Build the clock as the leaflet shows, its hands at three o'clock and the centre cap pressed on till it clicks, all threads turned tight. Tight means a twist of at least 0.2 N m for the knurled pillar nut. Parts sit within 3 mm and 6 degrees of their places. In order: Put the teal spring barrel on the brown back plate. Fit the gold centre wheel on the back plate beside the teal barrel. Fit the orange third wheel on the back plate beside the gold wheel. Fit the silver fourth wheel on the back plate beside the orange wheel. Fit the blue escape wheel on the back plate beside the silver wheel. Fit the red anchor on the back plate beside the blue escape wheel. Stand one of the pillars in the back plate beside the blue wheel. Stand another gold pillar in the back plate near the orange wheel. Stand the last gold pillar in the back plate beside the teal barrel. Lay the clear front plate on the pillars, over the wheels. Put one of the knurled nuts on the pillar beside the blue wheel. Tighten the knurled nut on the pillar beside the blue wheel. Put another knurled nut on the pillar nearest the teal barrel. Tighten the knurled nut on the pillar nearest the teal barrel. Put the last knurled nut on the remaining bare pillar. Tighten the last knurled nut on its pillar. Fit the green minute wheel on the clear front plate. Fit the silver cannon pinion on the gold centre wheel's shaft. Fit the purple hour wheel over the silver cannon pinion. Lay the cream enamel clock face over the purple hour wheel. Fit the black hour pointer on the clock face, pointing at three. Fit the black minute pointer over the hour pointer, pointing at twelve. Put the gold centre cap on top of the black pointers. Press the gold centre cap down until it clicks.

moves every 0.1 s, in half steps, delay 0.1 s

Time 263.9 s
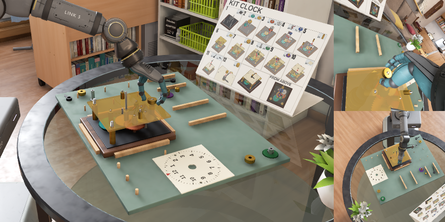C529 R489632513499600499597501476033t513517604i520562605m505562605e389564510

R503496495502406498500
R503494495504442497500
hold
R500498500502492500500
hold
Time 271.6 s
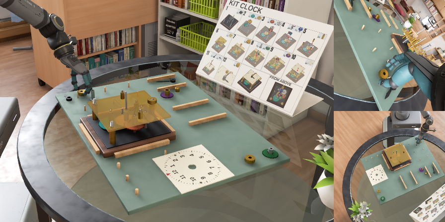C529 R431648556500600500579500438038t513514605i520565605m506565605e365555523

hold
R500502498
hold
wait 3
Rt500506500i500496501m500495500
hold
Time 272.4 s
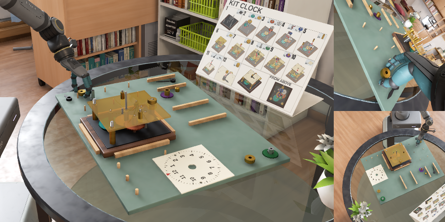C529 R430650556500600500579500438037t513515605i520564605m506564605e366555524

Ri500495500m500495500
Rt500505500i500493500m500495500
Rt500505500i500493500m500495500
Rt499505500i500494500m500495500
Rt499500500i500495500m500494500
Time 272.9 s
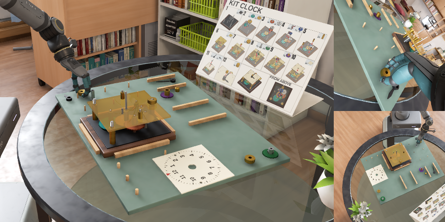C529 R430650556500600500579500438022t513522605i520556606m506556605e366555524

Ri500499500m500494500
Rt500503499i500497499m500499499
Rt501509498i499496499m500499499
Rt501514497i499494498m499498498
Rt501511498
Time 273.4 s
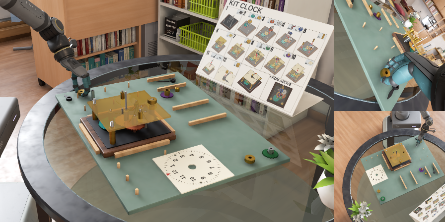C529 R430650556500600500579500438020t512522605i520555606m506554605e366555524

R502496500
R502488500
R502478500
R500470498
R504458489t502510497m500497499
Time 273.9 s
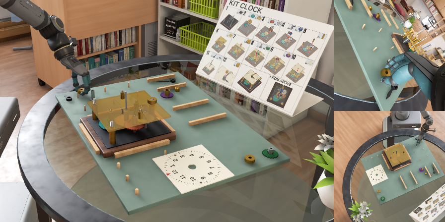C529 R431647556500600500579500438019t512522605i520555606m505554605e365555523

R512444474t502511497
R522436448i499493498
R531438420m500496499
R539446396
R544452387t501512497i499492498
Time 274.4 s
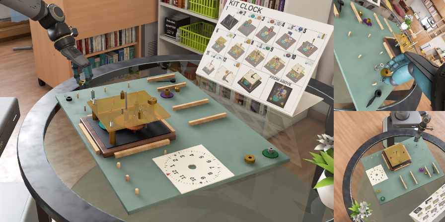C529 R435635545500600500579500438019t512523605i520555606m505554605e357553517

R545456383m500495498
R545456381
R545458381
R545462383
R540476400
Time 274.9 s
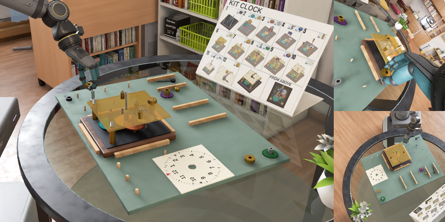C529 R444627523499600500579501438019t512523605i521555606m505554605e352552513

R530496426
R519508454
hold
hold
hold
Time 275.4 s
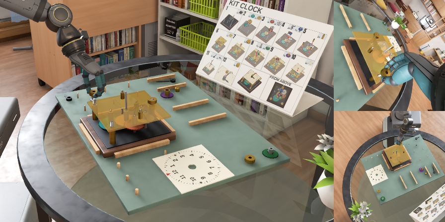C529 R449626510499600500579500438019t512523605i521555606m505554605e354553513

hold
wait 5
R500508500
R500516500
R500520500
R500518500
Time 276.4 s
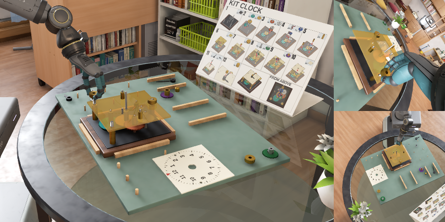C529 R449628510500600500579500438019t512523605i521555606m505554605e354553513

R500516498
R500514498
R500510498
hold
R500502500
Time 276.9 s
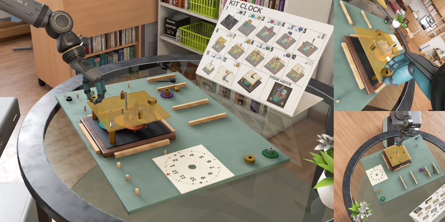C529 R449631510500600500579500438019t512523605i520555606m505554605e355553513

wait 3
Rt503512497i498491498
hold
hold
R500502500500540500500t502517495i498489496m500493497
R500502500500582500500t502519494i498488496
R502502500500614500500
R502500500500624500500t503519494
R502500500500626500500t504519494
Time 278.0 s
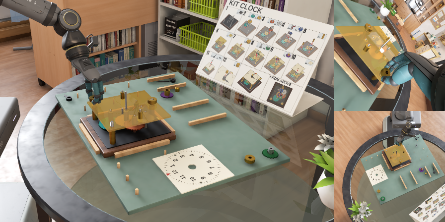C529 R449631510500600500553500415018t511523604i520554606m505553605e362553515

R500502500500628500500
R500502500498628500500
R502502498498628500500
R502502498500628502500
R502502498500628502500
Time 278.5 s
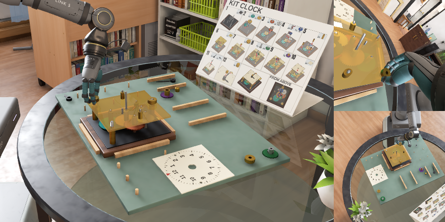C529 R448631511500600500465500406018t511523605i520554606m505553605e382561521

R502500498500628502500e571552486
R502500498500620502500
R501500496500586500500t506520494
hold
R501500496500516500500
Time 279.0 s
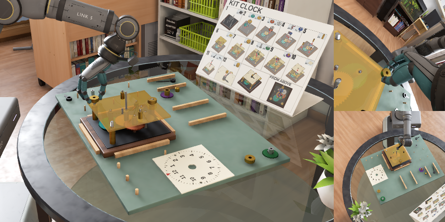C529 R449631511500600500405500469018t510523604i520554605m505553605e396571519

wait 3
Rt504510498i499495499m500496499
Rt500501500i500499500m500499500
Rt500499500i500501500m500501500
R500502498498494500500t500499500i500502500m500502500
R500502498498456500500t501498500i500502500m500502500
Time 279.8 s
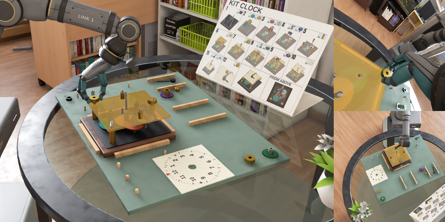C529 R449631511500600500404500472021t510521605i520555606m505554605e396571519

R500500498500412500500t501498500i500503500m500503500
R500498500500376500500t502494500i500506500m500506500
R500498500500362500500t502495500
R500498502498358500500t502498500
R500498500498358500500
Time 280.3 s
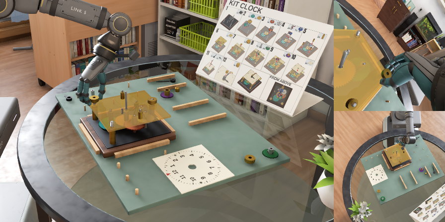C529 R449631510500600500444500417033t512515605i520561606m505561605e385562521

R500498500500358500500m500501500
R500498500500358500500
R500498500500358498500
R498498500500360498500
R498498500500362498500
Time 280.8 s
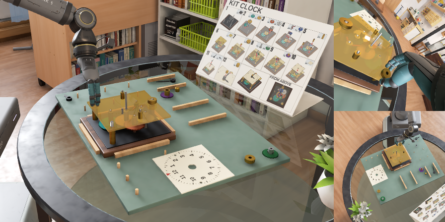C529 R449631510500600500533500406033t512516605i520562606m505562605e367555517

R498500500500368500500
R500498500500380500500
R502498498502392498500e464500469
R503496495502402498500
R503496495502406498500e496504450
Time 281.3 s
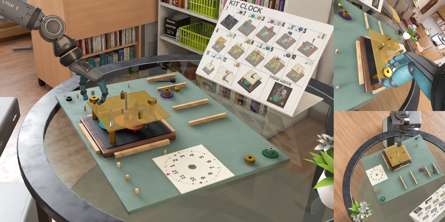C529 R448631511499600500595501470033t513516605i520562606m505562605e351552511

R503498495500408498500
R502500498500408500500e523506454
R502502498500412500500
R502498500500416500500e540506475
R502496500500418498500
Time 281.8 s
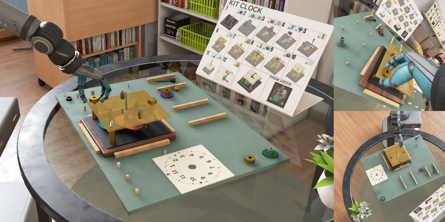C529 R448631510499600500591501541033t513516605i520562606m505562605e355554501

R502496500502414498500
R502500498500398500500
R502504498500380500500
R502506498498368500500
R500506498498362500500e611588425
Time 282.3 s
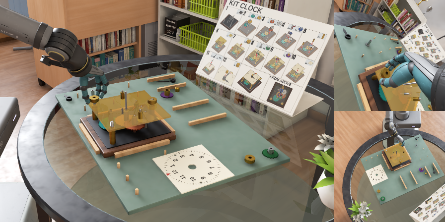C529 R449630511501600501549499587033t513516605i520562606m505562605e364560485

R500504498498360502500
R500502498498360502500
R502502498498360502500e613574520
R502500500500370500500
R500498502500410500500
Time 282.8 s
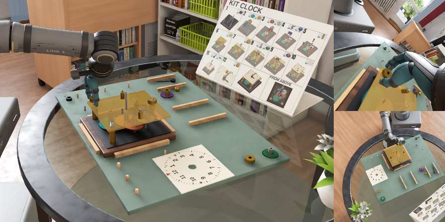C529 R449631510500600500451500587033t513516605i520562606m505562605e387578475

hold
R498496500498486500500
hold
hold
hold
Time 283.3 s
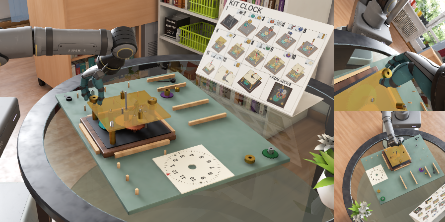C529 R449631510500600500421500562033t513516605i520562606m505562605e395583480

hold
R503498504t500505500i500495500m500497500
R503496506t500506500i500493500m500495500
Rt500506500i500493500m500495500
Rt500506500i500493500m500495500
Rt500501500i500497500m500495500
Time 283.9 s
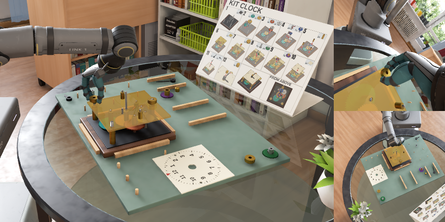C529 R449631511500600500421500562023t513521605i520556606m505558605e396583480

R500500500500506500500i500498499m500495500
R500500500500542498500m500495500
R500500500500584498500t500506499i499494499m500499500e443462473
R500498498500616500500t501513497i499492498m500497498
R502498498502630500500t502520494i499489497m500493496
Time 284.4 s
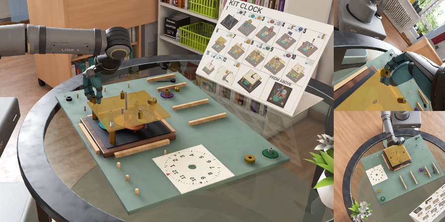C529 R449631511500600499441501581021t512521605i520554606m505554606e392580478

R502498498502634500500t504521493i498489497m499492496e391426500
R500498500502634500500
R500498500502634500500
R498498500502630500500t506519494i498489496m500493497e401418587
R498498500502616500500
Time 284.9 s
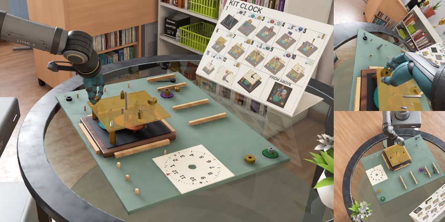C529 R449631511500600500541500591018t510523604i520553606m505553605e366562482

R498498500500598500500
R500498500500584500500
R498500500500580500500e462474585
R498502502500582500500e460486551
R498500502500586500500
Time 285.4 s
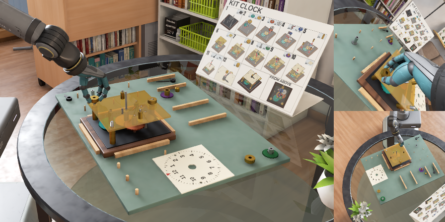C529 R449631511500600500588500547018t510523604i521554606m505553605e355554501

R500498502500588500500t507519494i498488496
R501498504500588500500
R499498504502590500500
R499500506500594500500
R501498506500602500500
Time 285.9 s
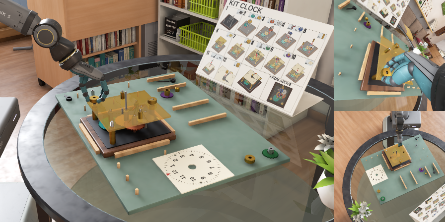C529 R449631510499600500600501491018t511524604i521554606m505554605e351553507

R503498504500610498500
R503498504498618498500t508518495i497486496
R503498504498626498500
R503498504498632498500
R503498504498634498500
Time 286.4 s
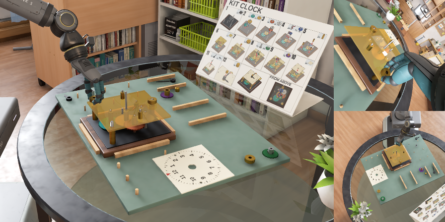C529 R449631510499600501561501421018t512523605i521554606m505553605e358553514

R503498506498632498500
R505498503500632500500
R505500503500632500500
R505500503500620500500e589550534
R505498503498582500500
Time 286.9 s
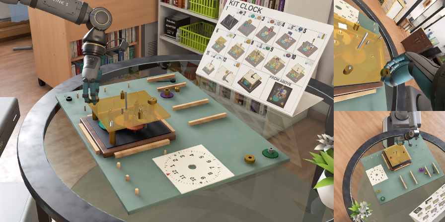C529 R448631511500600500462500407018t512523605i521554606m505553605e382561524

R504498501
R504498501500514500500
hold
hold
Rt505517495i497487496m500494498
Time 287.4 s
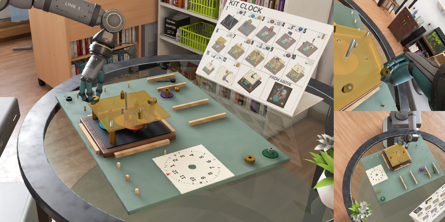C529 R449631511500600500446500416018t513524605i521555607m505553605e386564525

Rt502508498i499494498m500497499
Rt500499500i500501500m500500499
Rm500501500
Rt500498500i500501500m500501500
Rt501498500i500501500m500501500
Rt501496500i500503500m500503500
Rt500494500i499508499m500508500
Ri499506499m501509500
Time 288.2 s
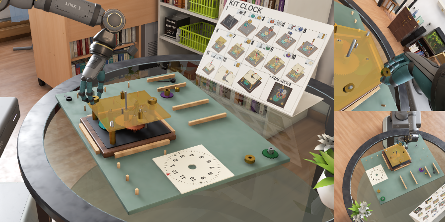C529 R449631511500600500446500416026t513520605i521559607m505558605e386564525

Rt500497500i499503499m501506500
Rm501500500
Ri500499500
Ri500499500
R500500498
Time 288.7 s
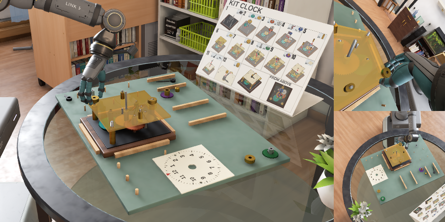C529 R449631511500600500446500416034t513516605i520563606m506563605e386564526

Rt500501500
hold
R500500498500498500500
R500500500500468500500
R500500500500426500500
R500498500500388500500
R500498500500370500500
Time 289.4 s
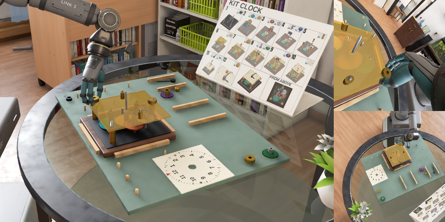C529 R449631511500600500467500406033t513517605i520563606m506563605e383562525

R500498500500366500500
R500500500500364500500
R498500500500364500500
R498500500500366500500
R500498500500370498500
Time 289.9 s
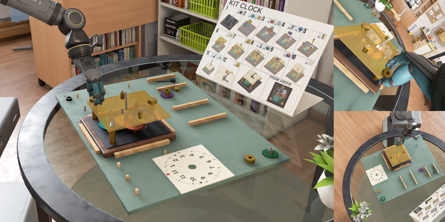C529 R449631511499600500568501427033t513517605i520563606m506563605e359553514

R500498500500378498500
R502496498502386498500e462500456
R504496497502394498500e480504442
R503496495502400498500
R503498495500400498500e510516413
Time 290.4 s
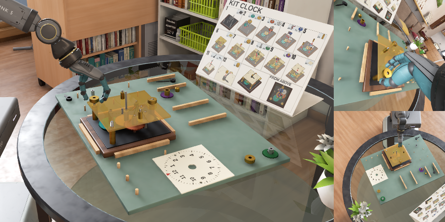C529 R449631511500600500600500494033t513517605i520563606m506563605e351553507

R501498496500394498500
R502500498500384500500e539550360
R502504500500376502500
R502508500498368502500
R500508498498366500500
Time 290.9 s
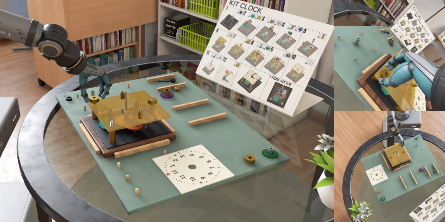C529 R449630511500600500573500568033t513517605i520563606m506563605e356560483

R500506498500364500500
R500502498500364500500
R502502500500378500500
R502500500500418500500
hold
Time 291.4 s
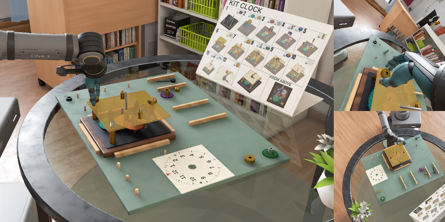C529 R449631511500600501482499598033t513517605i520563606m506563605e381582467

R500498498498488500500
hold
hold
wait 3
Rt500502500i500498500m500499500
Rt500506500i500494500m500495500
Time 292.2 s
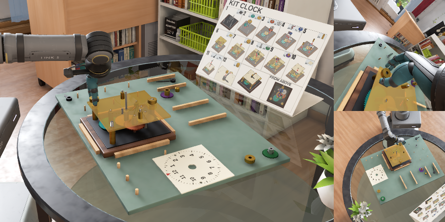C529 R449631511500600500477500597033t513517605i520562606m506563605e382582467

Ri500494500
Rt500506500i500494500m500495500
Rt500501500i500494500m500495500
R500498502500506500500i500494500m500495500
R500498502500542500500i500498500m500495500
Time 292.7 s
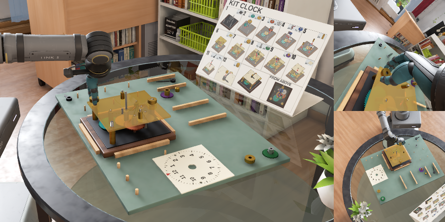C529 R449631511500600500477500597022t513521605i520555606m506556605e382582467

R502498500500582500500m500494499
R502498498500614500500t500508498i499495498m499498499e399428513
R500500498502628500500t501515497i498491498m499496498
R500498498502632500500t502520494i498489497m499493497
R500498500502632500500t503520494i498489497m500492497
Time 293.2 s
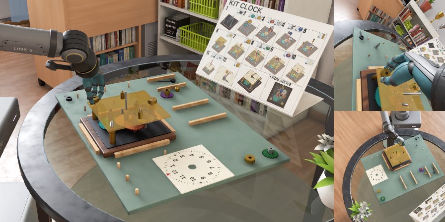C529 R449631511500600500540500591019t512522605i520553606m505553605e368572469

R500496500500632500500t504520493i498488496m500491496
R500498500500630500500t504520494
R500502500500622500500e461446644
R500504502500610500500
R500502502502604500500
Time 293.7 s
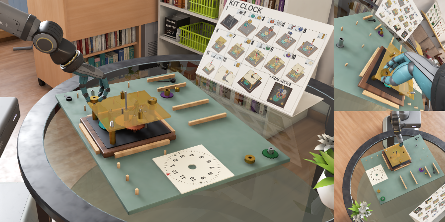C529 R449631511500600500598500522018t511523605i521553606m506554606e352555496

R500502502500602500500
R500502502500604500500
R500500502498612500500
R500500502498622498500t506519494i497487496m499489496
R502500502498628498500
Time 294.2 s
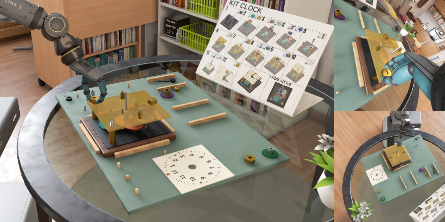C529 R449631511499600501580501440018t511523605i521553606m505554605e356553512

R502500502498632498500
R500500502498632500500
R500500502498632500500e594536567
R501500504498630502500
R503500504498630500500
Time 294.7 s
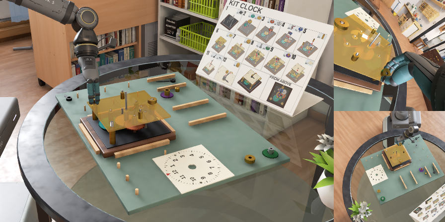C529 R449631510500600501507500400018t513523605i520553606m505553605e370556521

R503500504500630500500
R503500504500632500500
R503500504500632502500
R503500504500626502500
R502500502502592502500
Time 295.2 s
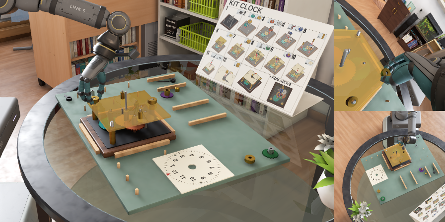C529 R449631511500600499423500437018t513523605i520553606m505553605e389567529

hold
R502498502502518500500
hold
hold
hold
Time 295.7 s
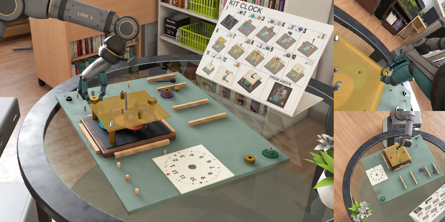C529 R449631511500600500407500464018t513523605i520553606m505553605e395572528

Rt501511497i499492497m500495498
Rt500501500i500499500m500499500
Rt500499500i500501500m500501500
Rt500498500i499501500m500501500
Rt500498500i499502500m500502500
Rt500497500i499502500m500502500
Rt500493500i499509499m500508500
Rt500496500i500509498m501508499
Ri500506498m501505499
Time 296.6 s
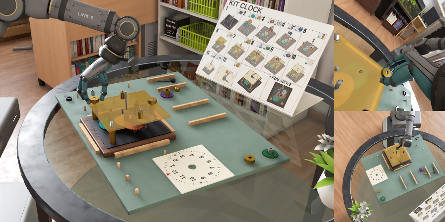C529 R449631511500600500407500464027t513518605i520559607m505558606e395572528

Ri500501500
Ri500498500m500499500
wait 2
R500502500i500499500
R500502500500480500500
R500502498500436500500
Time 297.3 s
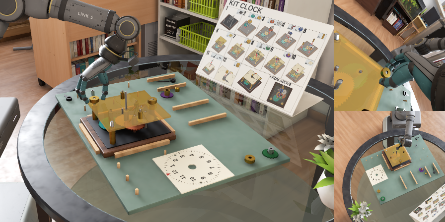C529 R449631511500600500407500463034t513516605i520562605m505562605e395572528

R500500498500394500500
R500498500500368500500
R500498500498360500500
R500498502498358500500
R500498500498358500500
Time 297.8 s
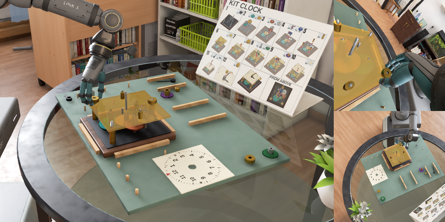C529 R449631511500600500469500405033t513516605i520562605m505562605e380561528

R500498502500356500500
R500498500500358500500
R500498502500358500500
R500500500500360498500
R498500500500362498500
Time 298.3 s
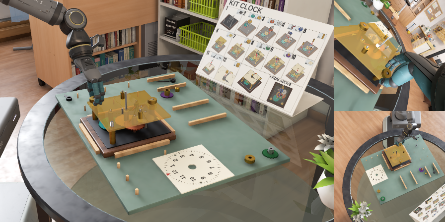C529 R449631511499600500566500425033t513516605i520562605m505562605e360553514

R498498500500368498500
R500496498500378498500e459502436
R501496496502388498500
R503496495502388498500e499518395
R503496495502384500500e515540356
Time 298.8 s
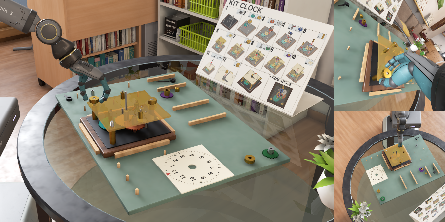C529 R449631511500600500600500504033t513516605i520562605m505562605e351554500

R504500497500374500500
R500506500500366502500
R500510500500362502500
R500508498500360500500
R502506498500358500500
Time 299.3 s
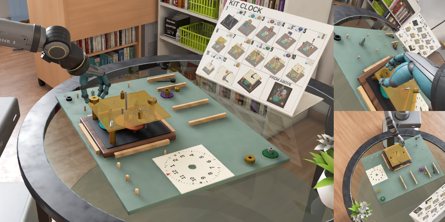C529 R449631511500600500554500584033t513516605i520562605m505562605e363573467

R502504498500358500500
R502502500500380500500
R500500500500422500500
R500498500
hold
